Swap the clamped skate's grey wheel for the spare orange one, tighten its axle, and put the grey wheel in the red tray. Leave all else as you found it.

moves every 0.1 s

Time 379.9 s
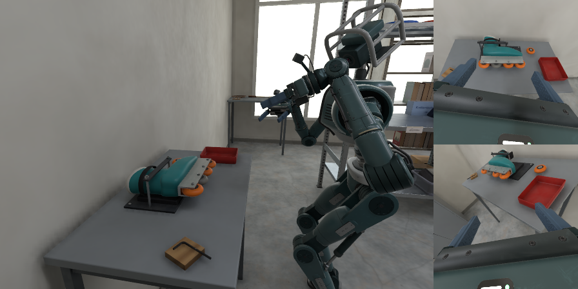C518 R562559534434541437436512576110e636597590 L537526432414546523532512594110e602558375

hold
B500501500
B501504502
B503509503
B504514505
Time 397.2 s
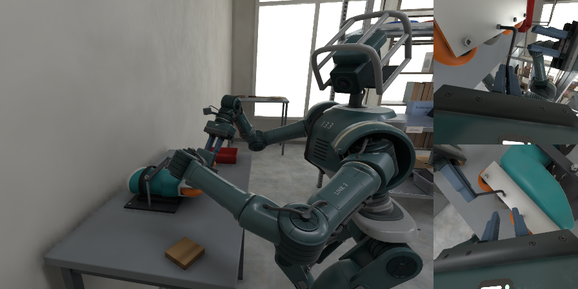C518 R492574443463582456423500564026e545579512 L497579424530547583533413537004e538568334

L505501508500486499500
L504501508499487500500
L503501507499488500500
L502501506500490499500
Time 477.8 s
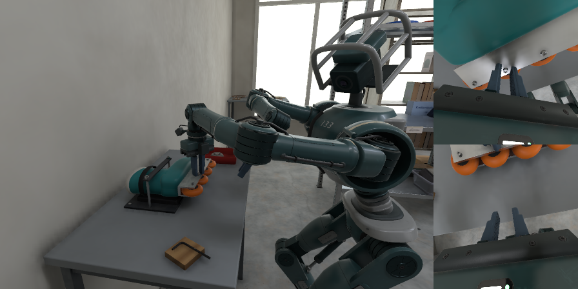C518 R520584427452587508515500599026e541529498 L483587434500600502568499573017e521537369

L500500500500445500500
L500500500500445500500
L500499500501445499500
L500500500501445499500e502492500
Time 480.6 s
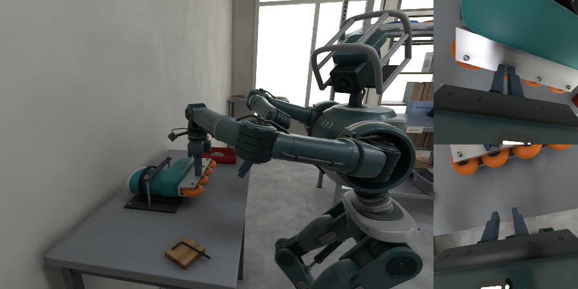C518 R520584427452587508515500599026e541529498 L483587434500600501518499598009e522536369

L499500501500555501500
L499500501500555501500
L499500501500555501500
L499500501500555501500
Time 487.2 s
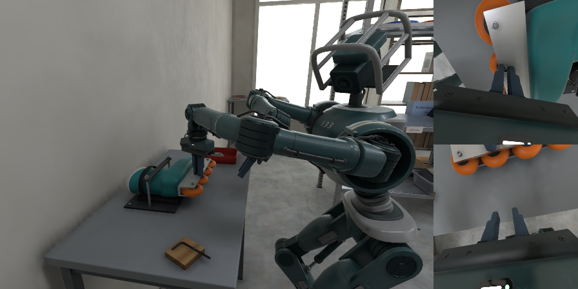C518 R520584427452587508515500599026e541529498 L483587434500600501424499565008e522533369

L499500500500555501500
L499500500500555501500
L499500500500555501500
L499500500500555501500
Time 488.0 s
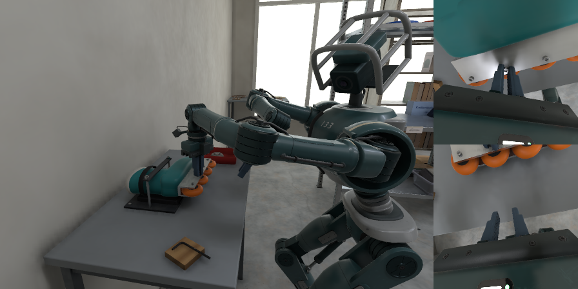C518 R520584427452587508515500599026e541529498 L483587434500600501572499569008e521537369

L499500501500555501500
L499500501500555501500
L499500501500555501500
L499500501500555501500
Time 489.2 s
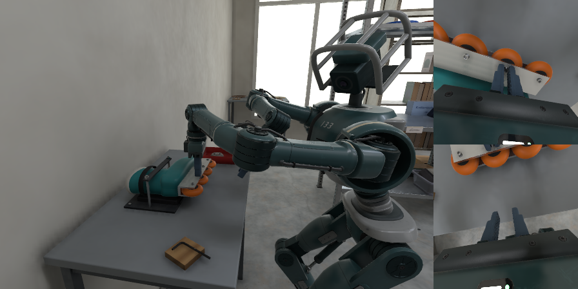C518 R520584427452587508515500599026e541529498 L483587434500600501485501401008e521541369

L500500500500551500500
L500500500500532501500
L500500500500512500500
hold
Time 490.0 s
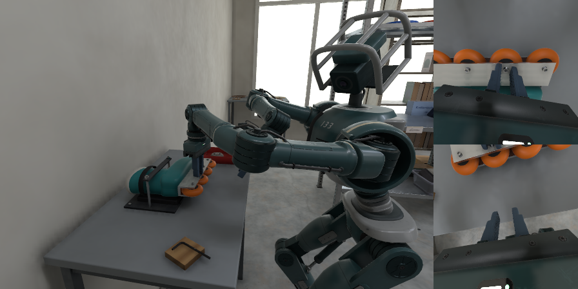C518 R520584427452587508515500599026e541529498 L483587434500600501469501405017e521541369

L500500500501445499500
L500500500501445499500
L500500500500445499500e501494500
L500500500500445500500
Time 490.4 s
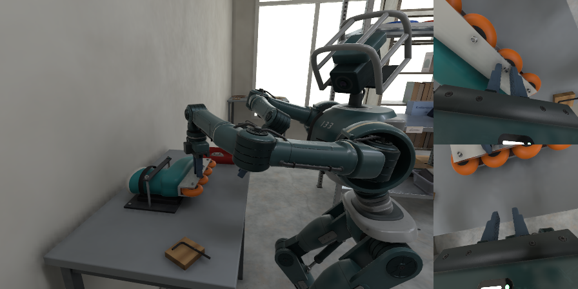C518 R520584427452587508515500599026e541529498 L483587434500600501550501413017e521540369

L500499500500445500500
L500500500500445499500
L500500500501445499500
L500500500501445500500
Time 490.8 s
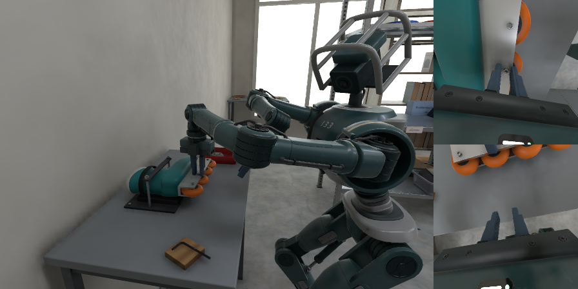C518 R520584427452587508515500599026e541529498 L483587435500600501598500478017e521539369

L500500500500445500500
L500500500500445500500
L500500500500445500500
L500500500500445499500
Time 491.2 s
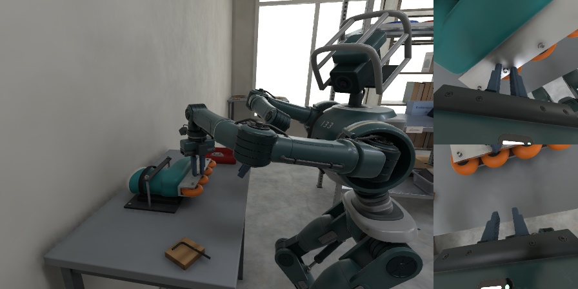C518 R520584427452587508515500599026e541529498 L483587434499600501582500558017e521538369

L500500500501445499500e501494500
L500500500501445500500
L500500500500445500500
L500500500500445499500
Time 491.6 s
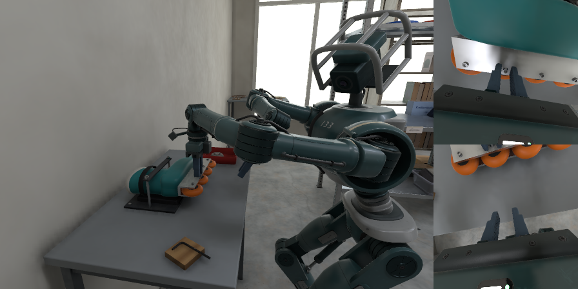C518 R520584427452587508515500599026e541529498 L483587434499600501513499599017e522536369

L500500500500445499500
L500500500500445500500
L500500500501445500500
L500500500501445499500
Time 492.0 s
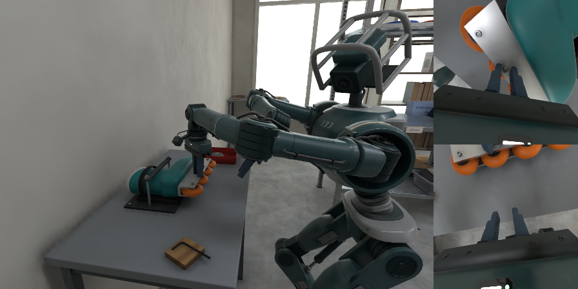C518 R520584427452587508515500599026e541529498 L483587435499600501435499576017e522534369

L500500500500449499500e502492501
L500500500500468500500
hold
L500500500
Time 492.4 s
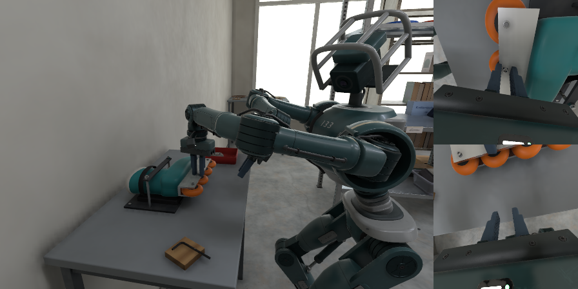C518 R520584427452587508515500599026e541529498 L483587434499600501407499536017e522532369

L500499500500500500482
hold
hold
hold
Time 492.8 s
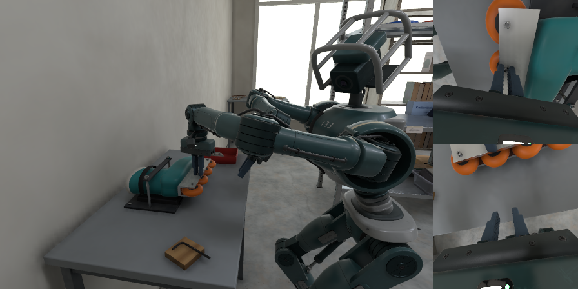C518 R520584427452587508515500599026e541529498 L483587434500600501407499536009e522532369

L499500501500504500500
L499500501500523500500
L499500501500544500500
L499500501500554501500
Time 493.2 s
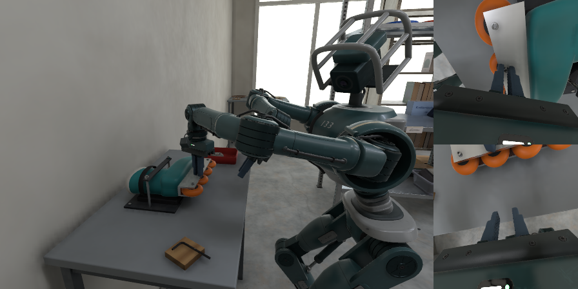C518 R520584427452587508515500599026e541529498 L483587434500600501424500565009e522533370

L499500501500556501500
L499500501500555501500
L499500501500555501500
L499500501500556501500
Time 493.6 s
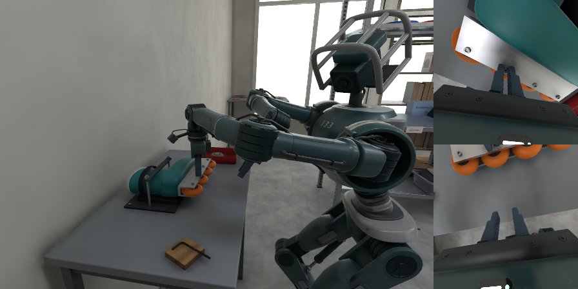C518 R520584427452587508515500599026e541529498 L483587434500600501496499600009e522535369

L499500501500556501500
L499500501500556501500
L499500501500556501500
L499500501500556501500
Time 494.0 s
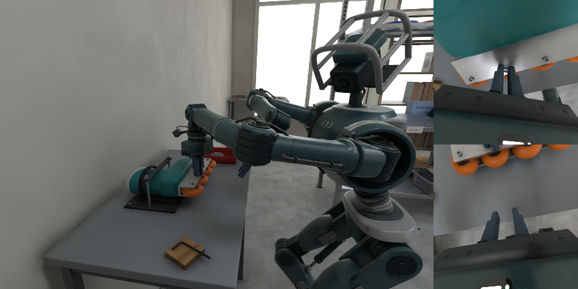C518 R520584427452587508515500599026e541529498 L483587434500600501572500570009e521537369

L499500501500555500500
L499500501500555500500
L499500501500556501500
L499500501501556501500
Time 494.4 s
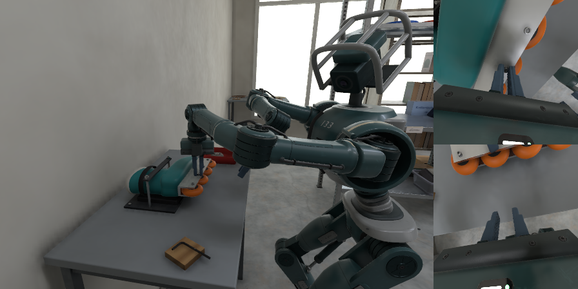C518 R520584427452587508515500599026e541529498 L483587434500600501600500494009e521539369

L499500501500556501500e500500500
L499500501500556501500
L499500501500555501500
L499500501500555500500
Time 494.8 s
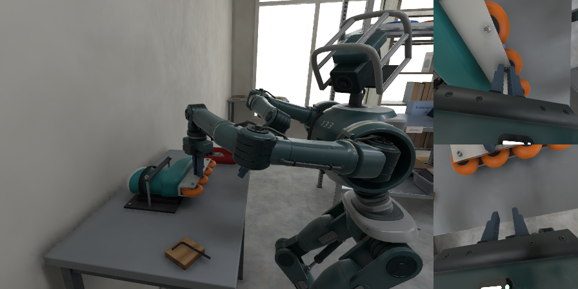C518 R520584427452587508515500599026e541529498 L483587434500600501563501423009e521540369

L499500501500556501500
L499500501500556501500
L499500501500556501500
L499499501500556501500
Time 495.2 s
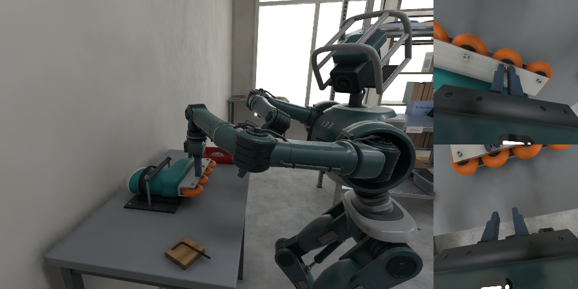C518 R520584427452587508515500599026e541529498 L483587434500600501486501401009e521541369

L499499501500552500500
L499499501500533500500
hold
hold
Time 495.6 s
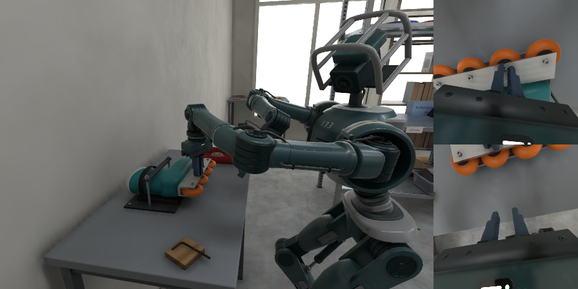C518 R520584427452587508515500599026e541529498 L483587434500600501440501420009e521542370

hold
R498500505500497499500 L500499500500501501510
R496499511500493498500 L500499500500501501506
R492498520500487497500 L500500500500500500500
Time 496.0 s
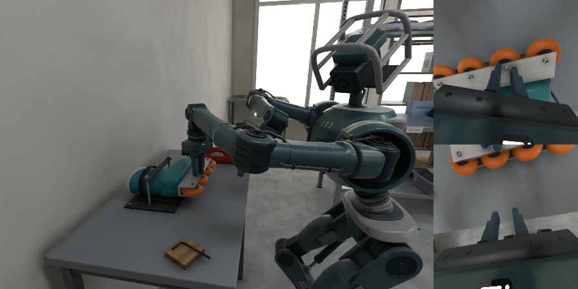C518 R519584429452588505510500599026e541530501 L483587434500600501440501420015e521542369

R488497528500481496500 L499499500
R483496535500474495500 L499494500500499500500
R480495538500469495500 L498489499500497501500
R478495537499465496500 L493485494500490502500
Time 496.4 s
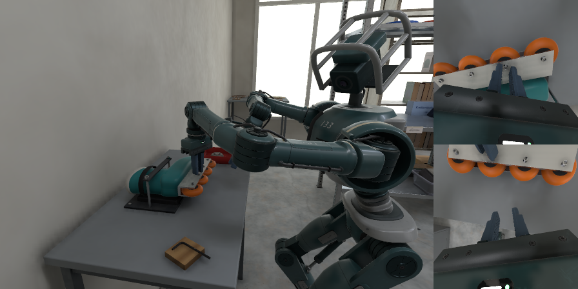C518 R512582443459591488473501596026e546534524 L482584434499600501442500419015e521540369

R476494532499463497500 L488484487500481503500
R474494523498463499500 L485488479500470506500
R472493514496462502500 L485494471500461508500
R470493505495462504500 L491499466502456509500e509494470
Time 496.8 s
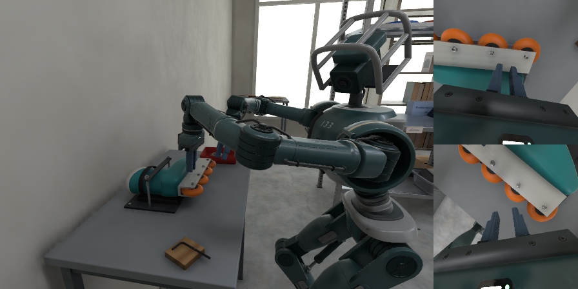C518 R501580454474590465427505568026e551542538 L476579426491600499480497402015e522537364

R470493498494464505500 L498502463504454510500
R474493493494468506500 L505505461505453511500
R478494492494473506500 L509507459506453511500
R484496493495481505500 L513508459508454512500
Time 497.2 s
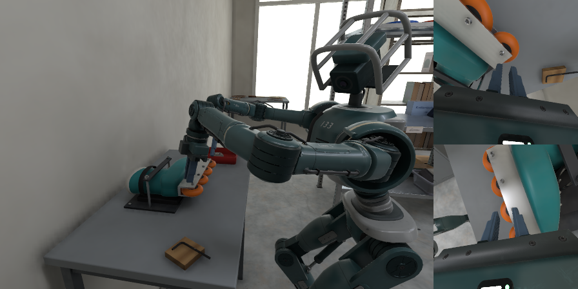C518 R489577452488584447404503526026e547548532 L478581409477597495548507413015e528537347

R490498494497488503500 L515510459510454512500
R496499497499494502500 L517511458512454513500
L519510457513455513500
L520510458515456513500
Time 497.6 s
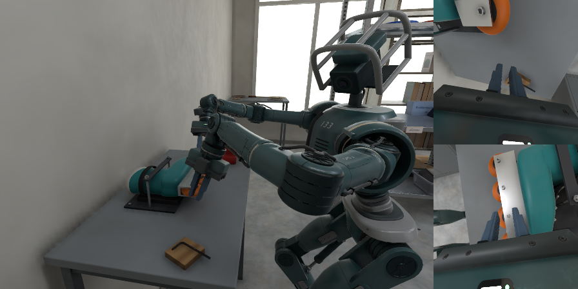C518 R486576451492582443401500515026e546549529 L485586390463593490588531465015e540542329

L521511458516456514500
L521512457517457515500
L521512457519459515500
L520511461518463514500
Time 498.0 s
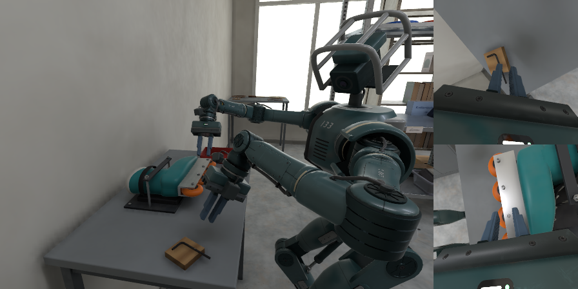C518 R486576451492582444401500515026e546549529 L494591371451586486580551533015e559549314

L517509467516468512500
L512506477512477509500
L508504485508486506500
L504502493504493503500
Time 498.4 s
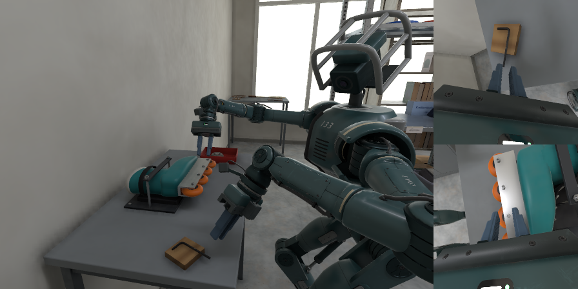C518 R486576451492582444401500515026e546549529 L500593361444581483553551568015e573551308

hold
L499500500
hold
hold
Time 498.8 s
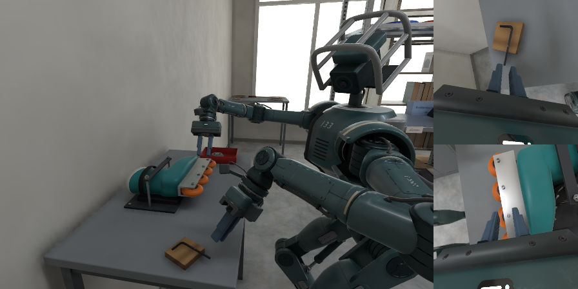C518 R486576451491582444401500515026e546549529 L500594360444581483552550569015e574551308

L499502500
L497504499
L494508498
L492511498
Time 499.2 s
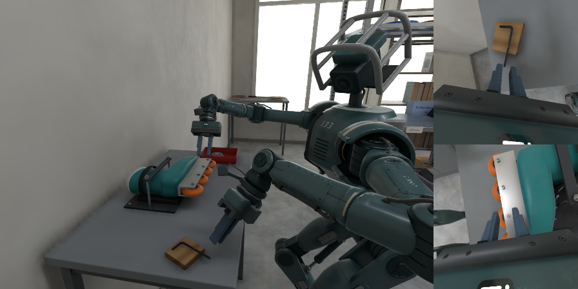C518 R486576451491582444401500515026e546549529 L499595360444581483552550569015e574551308

L490513497500499499500
L489515497
L489515497
L491513497
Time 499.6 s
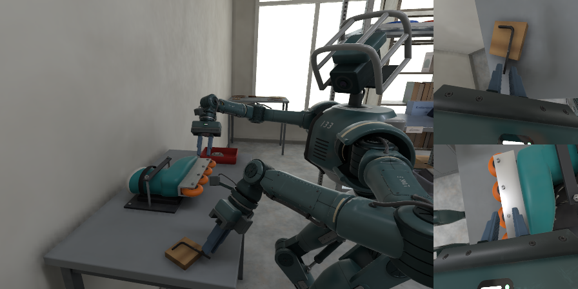C518 R486576451491582444401500515026e546549529 L494602358445582482552550570015e571552309

L493510498
L495507498
L496505499
L498503500
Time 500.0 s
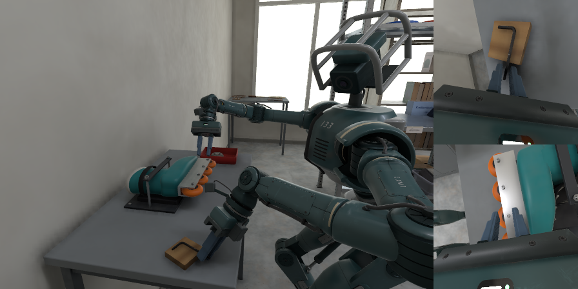C518 R486576451491582444401500515026e546549529 L492605357445582482552550570015e570553309

L499502500
R499500500 L499502500500500500485
hold
hold
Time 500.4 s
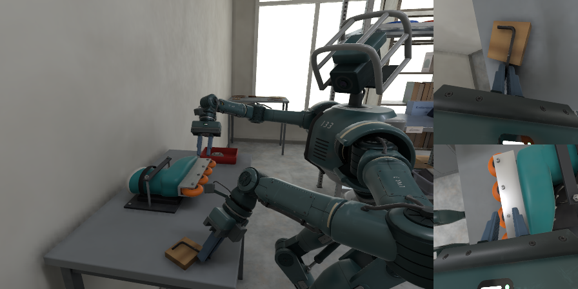C518 R486576451492582444401500515026e546549529 L492606358445582482552550570005e569553309

hold
L500499500
L500497500
L500494500
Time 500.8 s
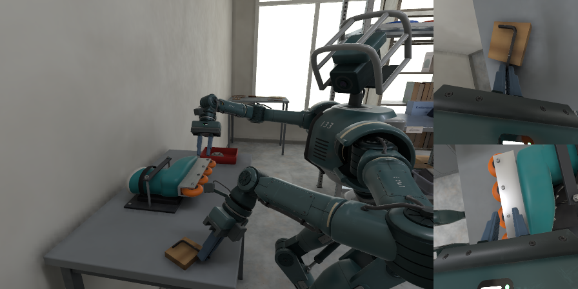C518 R486576451492582444401500515026e546549529 L492605358445582482552550570004e569553309

L500488500
L500483500
L500480500
L500481500
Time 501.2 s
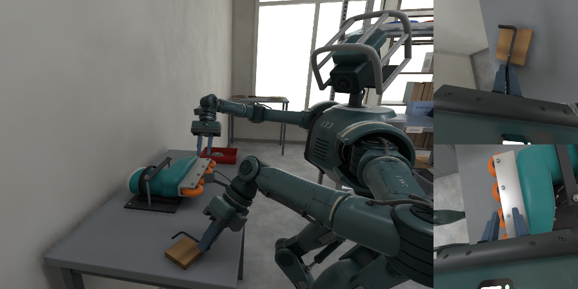C518 R486576451491582444401500515026e546549529 L492598358445582482552550570004e570552309

L500488500
hold
hold
hold
L501499507504498501500
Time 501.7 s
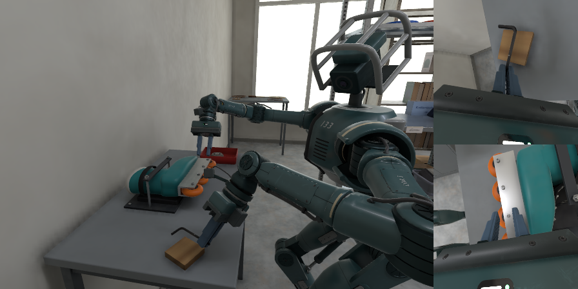C518 R486576451492582444401500515026e546549529 L492596357445582482552550570004e570551309

L501497515508496503500
Re501500500 L502493528515493504500e494495503
L503490541522490505500
L504487551528487505500
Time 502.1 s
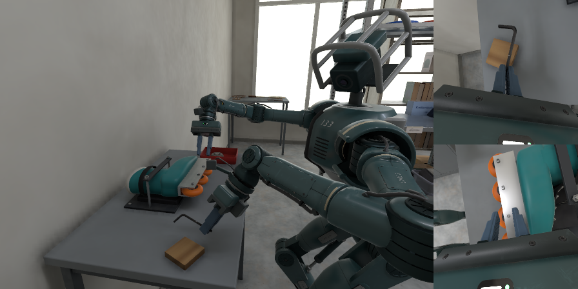C518 R486576451492582444401500515026e546549529 L492593369442581494541536584004e567550310

L504487557533486505500
L504485559535486503500
L505484560535486501500
L505483560535486499500
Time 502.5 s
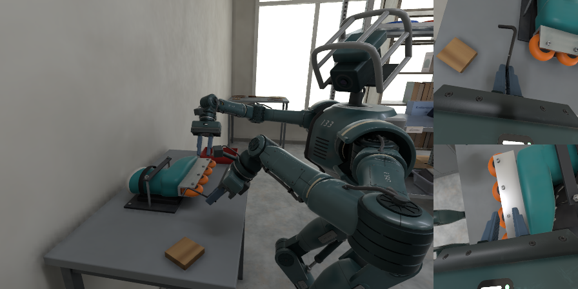C518 R486576451492582444401500515026e546549529 L495586395437575521520490597004e559551314

L505483560535487497500
L506484560536489494500e474498517
L506484559536490493500e475497518
Re501497501 L505483556534491491500e475506522
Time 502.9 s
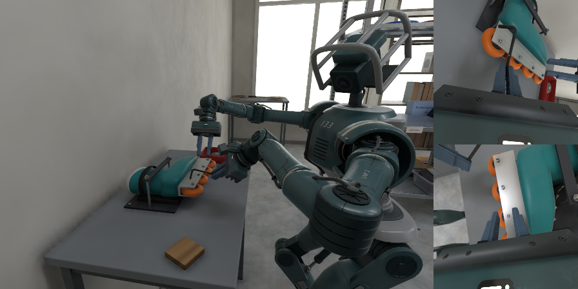C518 R486576451491582444401500515026e546550529 L497579421436562546500441580004e547551322

L505485553532493490500e475515525
L504490543526494491500e480515521
L503495531520496493500e487515517
L502499518512498496500e493509510
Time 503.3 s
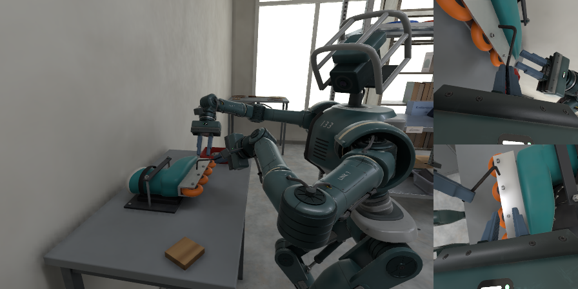C518 R486576451492582444401500515026e546548529 L499574440439549562484415551004e538558331

L501503508505499498500e497506504
hold
hold
hold
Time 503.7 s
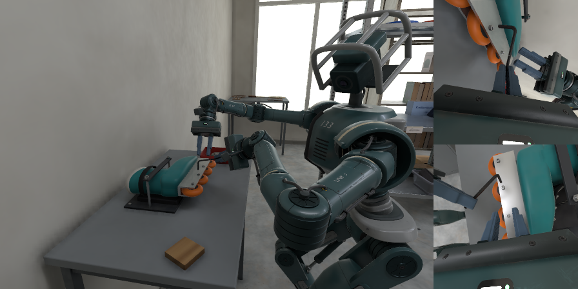C518 R486576451492582444401500515026e546548529 L499575442439547564482413547004e537559332

hold
L501501500500501500500
L501503501501502499500
L500505501501503499500
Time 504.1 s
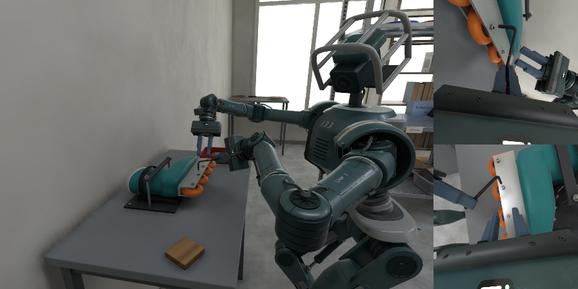C518 R486576451492582444401500515026e546548530 L499576442441547566482413546004e538559332

L500506501501503499500
L501506500501502499500
L500506500
L500505500500501500500
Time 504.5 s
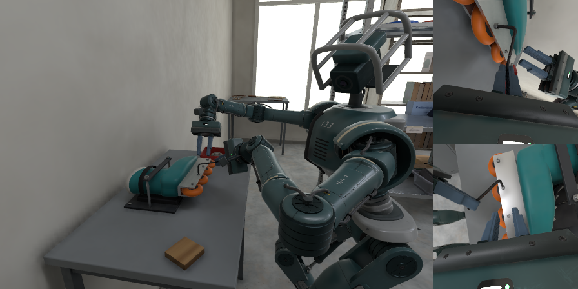C518 R486576451492582444401500515026e546548530 L500578443443547568483413546004e539561331

L500505500
L500504500
L500503500
hold
hold
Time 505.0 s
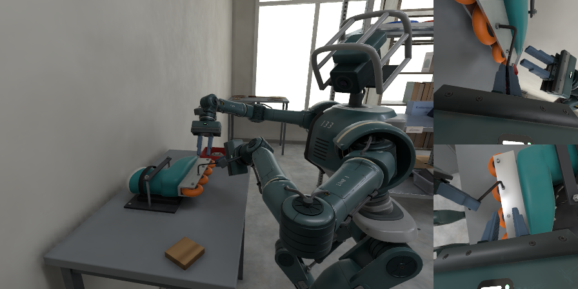C518 R486576451491582444401500515026e546548530 L500579443443546568484413546004e539562331

L500502499500502498500
R500500500 L501502498500504498500
L501503496500506499500
L502503495499508499500
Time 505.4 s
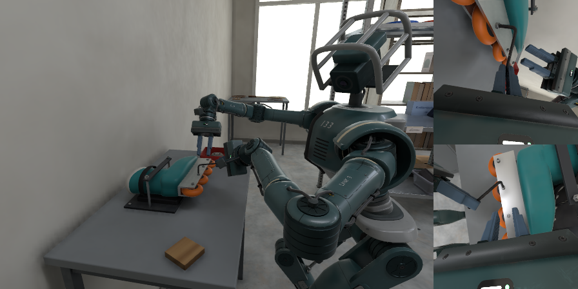C518 R486576451492582444401500515026e546548530 L500579442447546571487413547004e541561329

L502503494499509498500
L502503494500509498500
L501503494500509498500
L501503494499509498500
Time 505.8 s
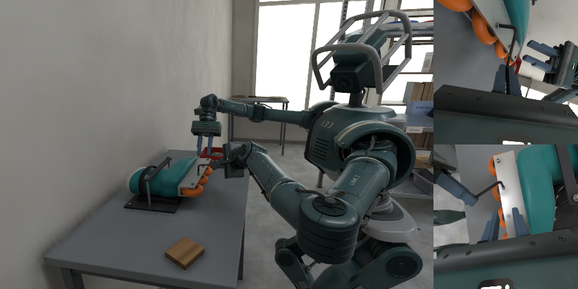C518 R486576451491582444401500515026e546548530 L501579439458546578494413548004e545558324

L501503494499509498500e506489493
L501502494499508499500
L500502495499506499500
L500502496500505498500
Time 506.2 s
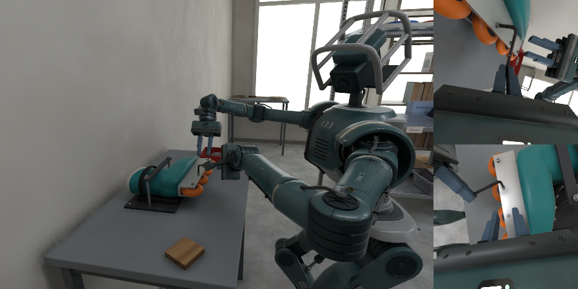C518 R486576451491582444401500515026e546548530 L501579437468547582500413549004e547555322

hold
hold
hold
L500503498499501499500
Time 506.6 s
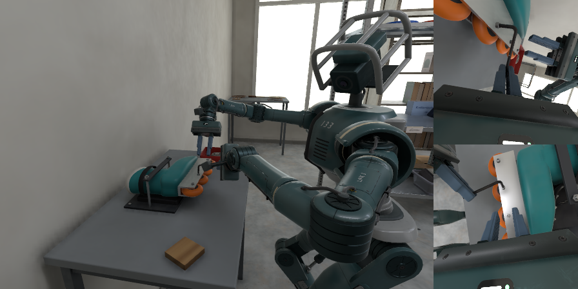C518 R486576451491582444401500515026e546548530 L501579437470546584500413548004e548555322

L500503497499504499500
L500502495499506498500
L500502494499508498500
L500503494499509499500
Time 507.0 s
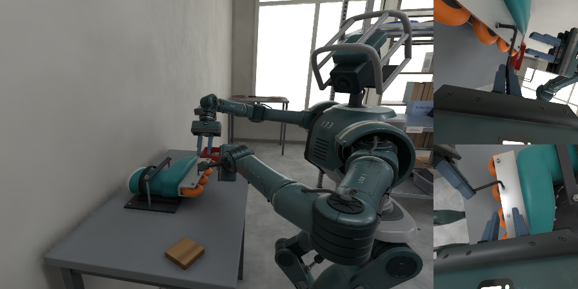C518 R486576451491582444401500515026e546548530 L501579435478547586505413549004e548556321

L500503494499509499500
L499502494499509499500
L499500494500509499500
L499500494500509499500
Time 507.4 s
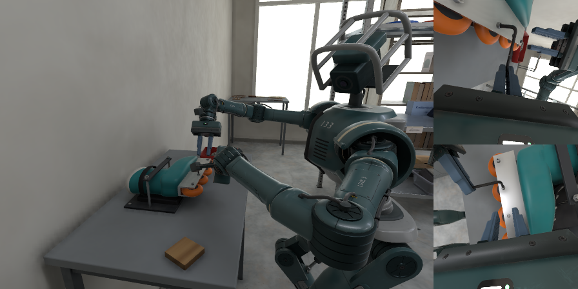C518 R486576451491582444401500515026e546548530 L501580432490547588511413548004e548558322

L499501494500509500500
L499501495500507500500
L500501497499505500500
hold
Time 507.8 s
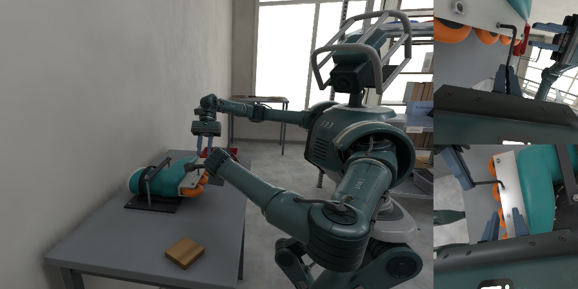C518 R486576451491582444401500515026e546548530 L501580430500547588516413546004e547560323

hold
L500501499500502500500
L499501497500504500500
L499501496500506499500
